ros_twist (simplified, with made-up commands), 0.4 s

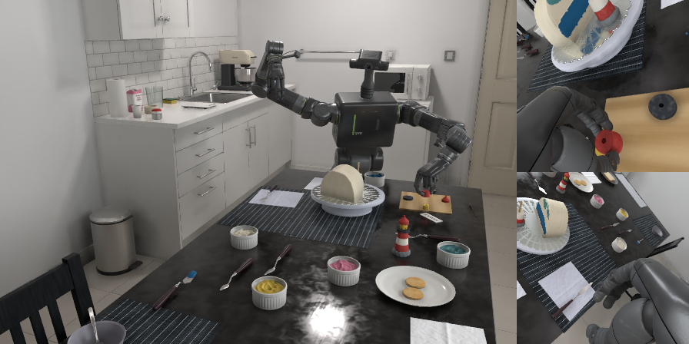R 333 -449 395, 0 0 -100, 100 1 0, 27, tips 15 26 125, 24 68 125, 6 68 125, -10 40 66, -21 39 59. L 684 91 64, 0 0 -100, -18 98 0, 24, tips 15 -27 124, 23 -65 125, 7 -66 125, -10 -40 61, -21 -40 56. Base. Camera 2330 -579 664, -96 2 -29, 2 100 -2

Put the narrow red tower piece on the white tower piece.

right_twist: {linear: {x: 0.000, y: -0.001, z: -0.001}, angular: {x: 0.00, y: 0.00, z: 0.00}}
right_gripper: {position: 0.027}
right_thumb: {thumb_x: 0.000, thumb_y: 0.000, thumb_z: 0.000}
right_index: {index_x: 0.000, index_y: 0.000, index_z: 0.000}
right_middle: {middle_x: 0.000, middle_y: 0.000, middle_z: 0.000}
right_ring: {ring_x: 0.000, ring_y: 0.000, ring_z: 0.000}
right_little: {little_x: 0.000, little_y: 0.000, little_z: 0.000}
left_twist: {linear: {x: -0.027, y: -0.208, z: 0.155}, angular: {x: 0.01, y: 0.01, z: 0.39}}
left_gripper: {position: 0.009}
left_thumb: {thumb_x: 0.000, thumb_y: 0.000, thumb_z: 0.000}
left_index: {index_x: 0.000, index_y: 0.000, index_z: 0.000}
left_middle: {middle_x: 0.000, middle_y: 0.000, middle_z: 0.000}
left_ring: {ring_x: 0.000, ring_y: 0.000, ring_z: -0.008}
left_little: {little_x: -0.001, little_y: 0.001, little_z: -0.007}
cmd_vel: {linear: {x: 0.000, y: 0.000}, angular: {z: 0.000}}
